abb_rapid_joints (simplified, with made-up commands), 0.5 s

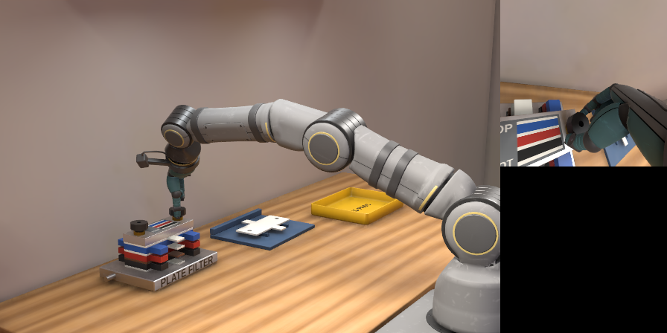R joints -10 58 -12 40 -22 61 60, 689 -17 911, 0 0 -100, 67 -74 0, 19, tips 12 17 105, 12 61 105, 5 36 62. Torso joints 475. Base. Camera -313 1111 1337, 57 -79 -22, -81 -59 0
MoveAbsJ [-9.7,58.1,-11.6,40.0,-21.6,60.9,60.1], v10, fine, tool0;
g_MoveTo 19.2;
Set_thumb [12.4,17.1,104.7];
Set_index [12.5,61.3,105.4];
Set_middle [5.2,36.4,62.5];
Set_torso [475.3];
Set_base [0.0,0.0,0.0];

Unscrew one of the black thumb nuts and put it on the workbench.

MoveAbsJ [-9.5,57.8,-11.4,40.4,-21.6,60.3,59.4], v10, fine, tool0;
g_MoveTo 0.7;
Set_thumb [14.9,47.9,93.5];
Set_index [16.9,31.5,94.2];
Set_middle [5.3,36.5,58.7];
Set_base [0.0,-0.1,0.0];
